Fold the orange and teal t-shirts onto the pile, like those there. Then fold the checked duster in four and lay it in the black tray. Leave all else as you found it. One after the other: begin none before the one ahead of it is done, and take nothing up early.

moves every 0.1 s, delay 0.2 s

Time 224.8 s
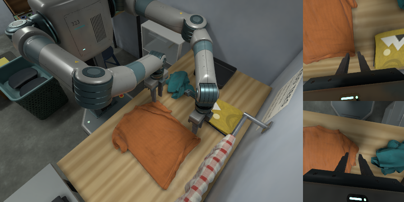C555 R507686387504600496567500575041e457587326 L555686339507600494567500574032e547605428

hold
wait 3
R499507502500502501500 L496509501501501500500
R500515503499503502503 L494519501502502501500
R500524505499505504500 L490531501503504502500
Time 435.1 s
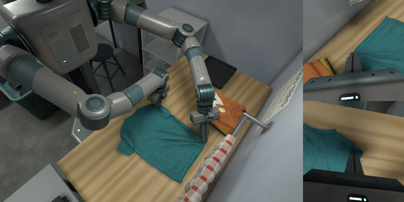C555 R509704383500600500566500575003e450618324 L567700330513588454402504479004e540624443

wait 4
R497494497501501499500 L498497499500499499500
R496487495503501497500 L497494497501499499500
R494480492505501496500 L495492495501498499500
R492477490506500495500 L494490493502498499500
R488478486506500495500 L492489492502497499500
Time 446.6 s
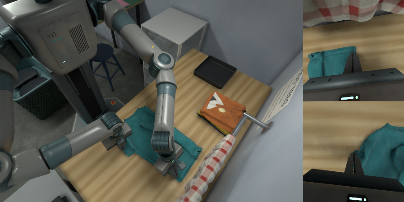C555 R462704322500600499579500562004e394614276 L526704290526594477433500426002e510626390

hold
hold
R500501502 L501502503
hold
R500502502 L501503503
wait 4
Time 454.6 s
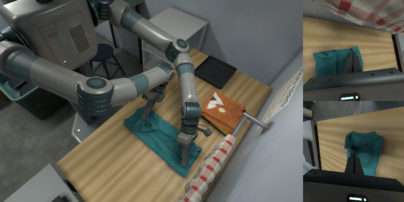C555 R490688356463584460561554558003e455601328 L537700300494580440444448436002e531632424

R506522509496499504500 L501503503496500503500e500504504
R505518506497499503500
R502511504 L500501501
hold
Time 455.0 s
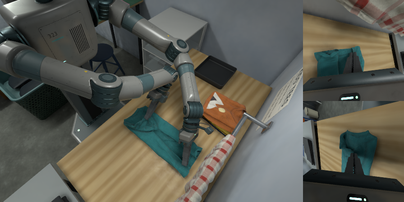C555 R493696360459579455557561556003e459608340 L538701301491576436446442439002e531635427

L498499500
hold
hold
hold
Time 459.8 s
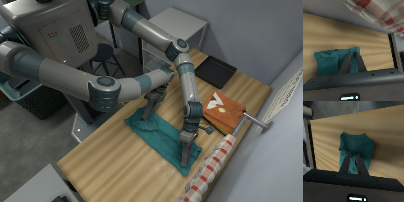C555 R491698363464584459559555559028e458609337 L538701300491576435446441439027e531635427

R500498501 L500498502
R506498508501500499500 L504498507
R512499515502500498500 L511498514
R514499518503501497500 L515498519
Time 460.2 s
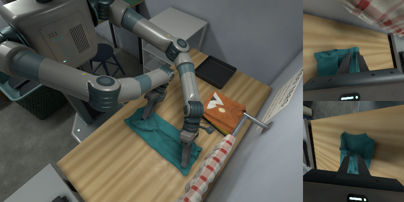C555 R491698362464584459559555559028e458608337 L538701301490576435446441439027e532635428

R512498516504501496500 L516497521
R504493509504504493500 L512493522502498501500
R497487502503507491500 L508487522505496502500
R489477496502511489500 L503476526507494503500e513478514
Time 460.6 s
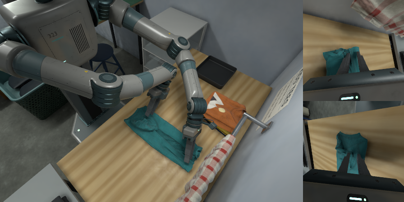C555 R496698368466586462561551560028e459609341 L543700306490576435446441439027e533635433

R485470494502512488500 L499469530508493504500
R481466491503514487500 L496466534509491504500
R479469491503515487500 L492467536509490505500
R479475490504516487500 L489471536509488506500
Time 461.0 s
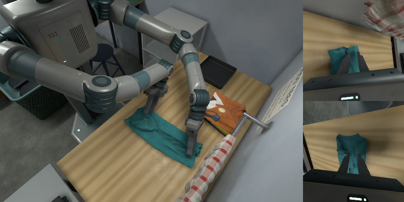C555 R494691367473591467573541554028e456603331 L545694315492579440452444432027e538628439

R479481490504517488500 L487476537509486506500
R480486490505518488500 L486479538508485507500
R480488490505519489500 L485481538508484507500
R480489490505519489500 L483482538508484507500
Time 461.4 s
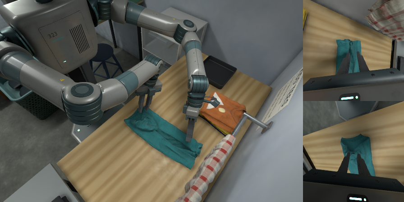C555 R487682364483595475587526541028e448595316 L543684327495585447466449421027e542620448

R480490490505518489500 L481484537508485506500e504486518
R481492490505517490500 L480486535507486506500e503488516
R482494491504515491500 L480489533506487506500e503488517
R484495492504514491500 L480491531506487506500e502491514
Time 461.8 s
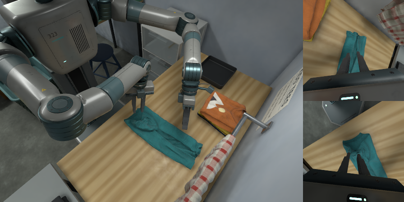C555 R481678361492598484597511521028e439593304 L538678341498589455486455412027e544615456

R485496493503513492500 L481493529506488505500
R486496493503512492500 L481494526506490505500
R486498493503511493500 L481496523505491504500
R487499493503510494500 L481497521504491504500
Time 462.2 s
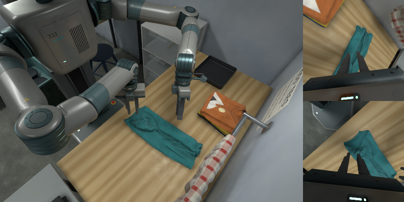C555 R475677358501599489600499504028e430593295 L532674352499592461503461408027e545612463

R489499494503509495500e483501486 L483498519504492503500
R492499497502506496500 L488499513
L493499506502498501500
hold
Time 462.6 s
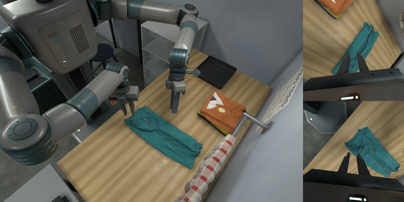C555 R471676356508599492599491491028e423594290 L526674360499594465515466407027e545611466

hold
hold
R497499499501503499500 L491499504500496501500
R494499499502506498500 L484499509501493502503
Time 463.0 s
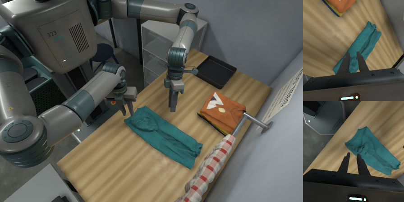C555 R470676355510599492599490488028e422594289 L524674361498594467517468407027e545610466

R492501499503509497500 L477500513502490503500
R491502501504511497503 L473501515502488503500
R491504501504513496500 L469504516502486504500
R491506502505514496500 L467506518502484504503
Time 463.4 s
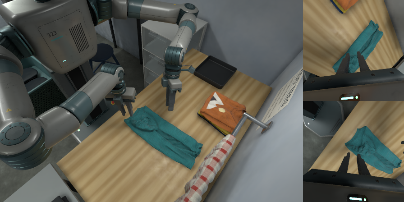C555 R469676355511599494598488483028e420595287 L521674364499595468524469408030e545611467

R490508503506515495500 L465508519503482505500
R491510503506516495503 L463510519503481506500
R491513504506517494500 L462513519504481506500
R493514505506517495500 L464515518504481506504
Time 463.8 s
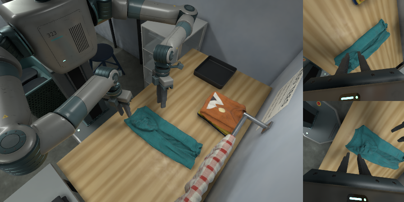C555 R467678356515599497593485466031e416599285 L510676370500595470542473413033e544613467

R494517506506516496500 L466519517504483506500
R496519507506514499500 L470522514503485505500
R497522507505512500500 L473526512503488505500e495519493
R498524507504510501503 L476528510503490504500
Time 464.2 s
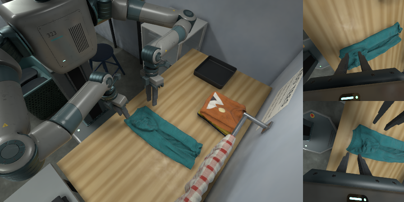C555 R464683357521598501583483447034e412607283 L498681376500597474562480424037e543619465

R499524507504509501500e499520504 L480528509503492504500
R499521506503507501500 L483526508503493503503
R499514504502505500500 L489517505
hold
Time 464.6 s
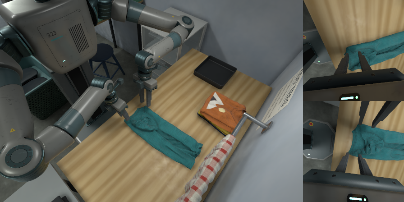C555 R464692360520598503575487436037e410616284 L490691380498597478573486433037e541626463

hold
hold
hold
L499500500
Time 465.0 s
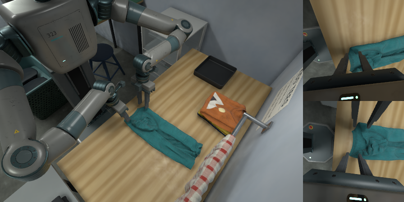C555 R464695361520598504572488432037e410619284 L487695381498598479575488435040e540629463

hold
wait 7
R500508501 L500507500500500501500
R500516501501500501500 L501515500
R500522501 L502522501
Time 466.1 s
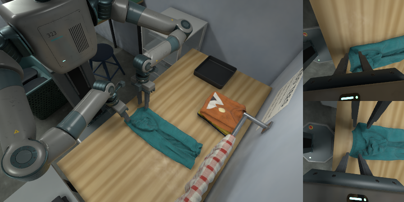C555 R464695361520598504573488432037e410619284 L487695381498598479575488435040e540630462

R500521500 L502521501
R499515500501499500500 L501515501500500500500
hold
R498501500500500500497 L499501500
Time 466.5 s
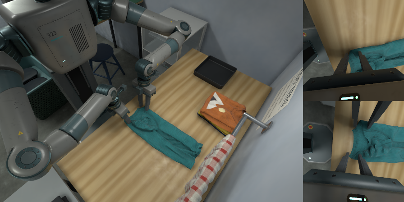C555 R464702361519598505573489432037e409623285 L488703381496598479575489435040e539633464

hold
R499499500500500500500
hold
hold
